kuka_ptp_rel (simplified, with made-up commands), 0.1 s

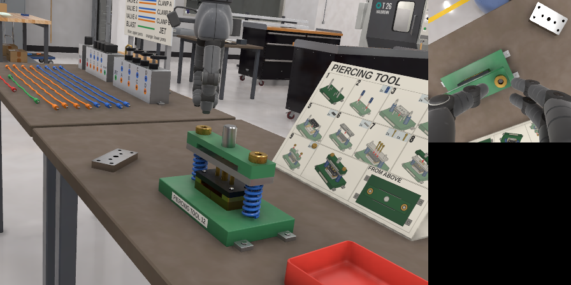R joints 124 31 -120 100 -73 26 86, 786 -177 195, 0 0 -100, 35 94 0, 37, tips 0 -31 176, 15 29 178, -15 29 178. Torso joints 674. Base. Camera 427 -1002 360, 41 87 -27, 91 -40 10

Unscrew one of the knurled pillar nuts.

PTP_REL {A1 -0.62, A2 0.02, A3 -0.24, A4 0.26, A5 0.58, A6 -0.67, A7 0.06}
GRIP(37.5)
